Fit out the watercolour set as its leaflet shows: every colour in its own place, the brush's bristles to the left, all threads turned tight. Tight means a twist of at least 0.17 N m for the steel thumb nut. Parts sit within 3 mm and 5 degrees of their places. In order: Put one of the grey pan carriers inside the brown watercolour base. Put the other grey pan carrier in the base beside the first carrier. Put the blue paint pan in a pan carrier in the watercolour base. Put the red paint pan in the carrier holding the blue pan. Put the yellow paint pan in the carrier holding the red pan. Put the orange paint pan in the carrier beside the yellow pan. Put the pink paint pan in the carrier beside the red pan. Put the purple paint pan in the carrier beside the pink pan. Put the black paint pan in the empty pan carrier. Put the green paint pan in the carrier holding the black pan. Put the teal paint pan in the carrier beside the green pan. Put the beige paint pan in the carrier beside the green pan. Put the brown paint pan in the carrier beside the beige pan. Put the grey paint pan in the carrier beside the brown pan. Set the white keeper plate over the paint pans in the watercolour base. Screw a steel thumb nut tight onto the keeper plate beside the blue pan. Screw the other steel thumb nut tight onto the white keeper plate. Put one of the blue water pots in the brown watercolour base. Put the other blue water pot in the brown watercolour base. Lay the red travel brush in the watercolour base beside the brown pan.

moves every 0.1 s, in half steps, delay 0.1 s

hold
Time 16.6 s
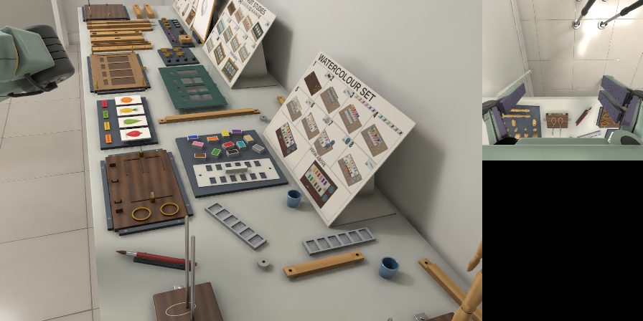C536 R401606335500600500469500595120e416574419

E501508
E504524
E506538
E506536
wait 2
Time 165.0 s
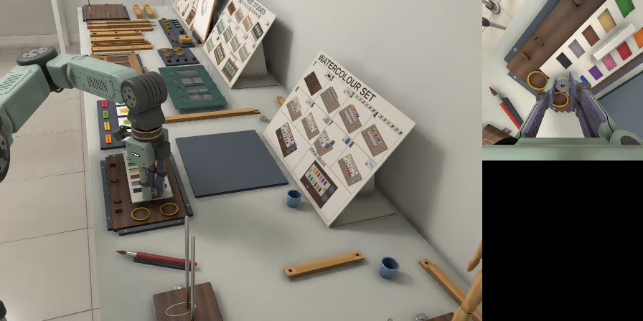C536 R458654433500600500541500591023e386608485

R499500502500486500500
R500500500500446500500
R501500498500404500500
R501500498500384500500
R500500500500380500500
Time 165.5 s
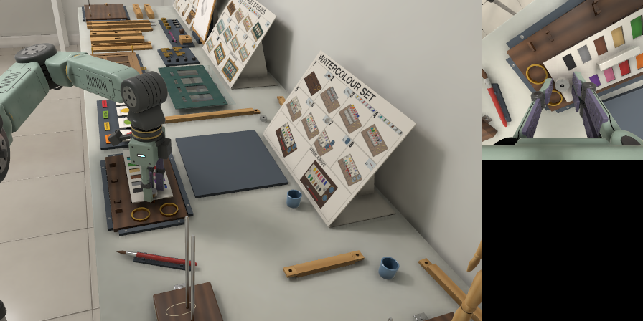C536 R458654433500600500505500600034e385606484

R500500500500378500500
R501500498500378500500
R500500500500378500500
R500500500498378499500
R500500500498376499500
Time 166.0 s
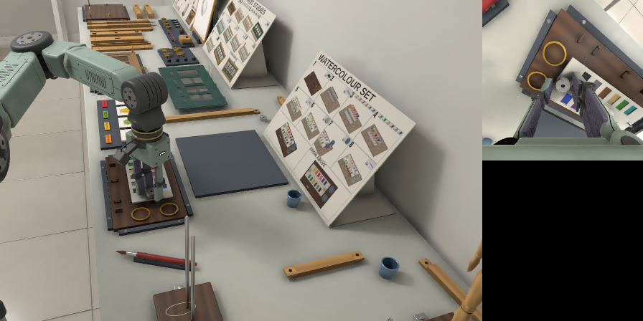C536 R458654432500600500414500551034e385598484

R500500500500380500500
R500500500500378500500
R500500500500376500500
R502498501500376500500
R502498501500378500500
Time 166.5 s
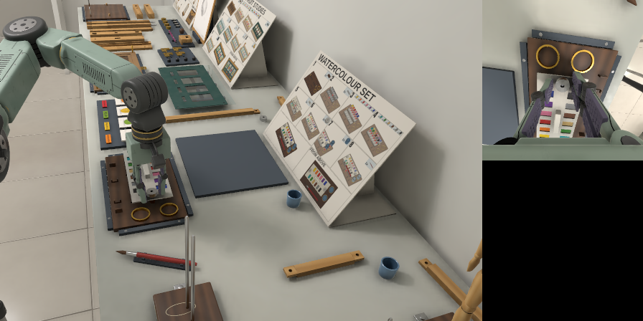C536 R458654432500600500416500446034e383590482

R500500500500380500500
R500500500501378498500e495468491
R500500500501380498500
R499500502500380500500e497476492
R499500502498378499500e496498498
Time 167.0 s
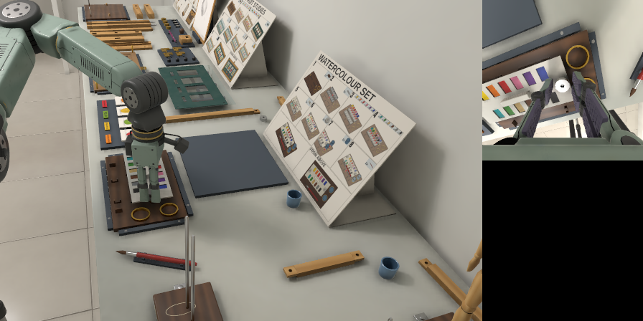C536 R459654433500600500509500400034e383581480

R500500500498378499500e496498498
R500500500500376500500e500512504
R500500500500378500500
R500500500500378500500e500500500
R497500501500376500500e500504500
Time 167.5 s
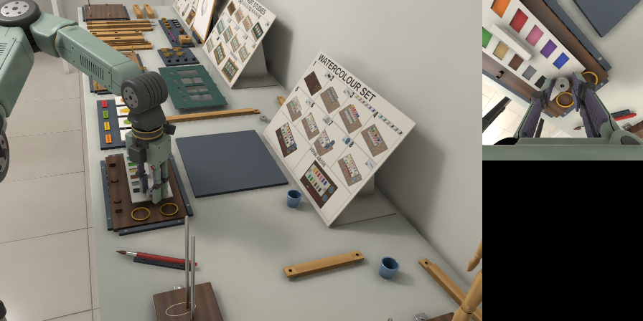C536 R459654433500600500593500462034e382580480

R500500500500378500500
R500500500500384500480e499472491
R500500500500422500500
R498500499500464500500
hold
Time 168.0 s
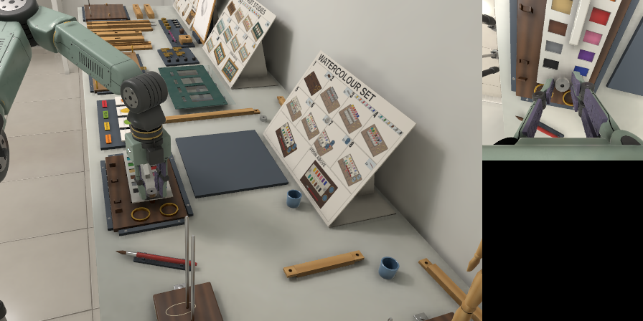C536 R458654433500600500583500556027e382576479

hold
hold
R500500500500546500500
R502500501500592500500
R502500501500612500500
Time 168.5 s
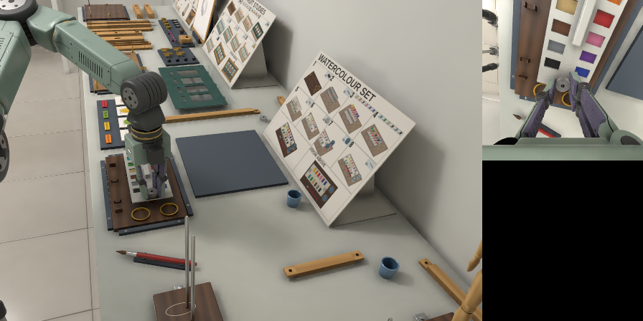C536 R458654433500600500587500550023e382577479

R502500501500614500500e503544514
R500500500500614500500
R500500500500612500500
R500500500500614500500
R500500500500614500500
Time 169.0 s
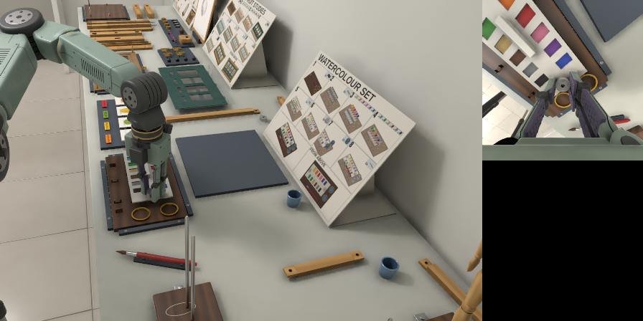C536 R458654433500600500588500452023e383587482

R501500498500614500500e506536507
R501500498500616500500
R501500498500616500500
R501500498500614500500
R501500498500614500500
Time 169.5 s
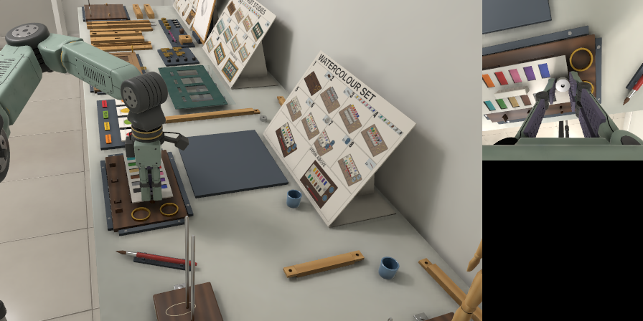C536 R458654433500600500504500400023e384595483

R501500498500614500500e507528503
R500500500500616500500
R498500499500616500500
R498500499500616500500
R498500499500612500500e509526499
